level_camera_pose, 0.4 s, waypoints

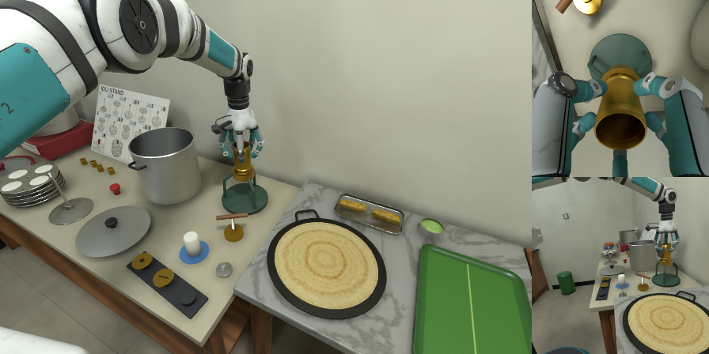R -76 423 708, 0 100 0, -5 0 100, 59, tips 0 -38 146, 36 -12 147, 22 30 146, -22 30 147, -36 -12 147. Base. Camera 1383, 0 59 81, 100 0 0
R481606427500600500495500600059t500500500i500500500m500500500r500500500l500500500 B500500500

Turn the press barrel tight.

R481605427500600500420500561060i501499500m499500501l499500500
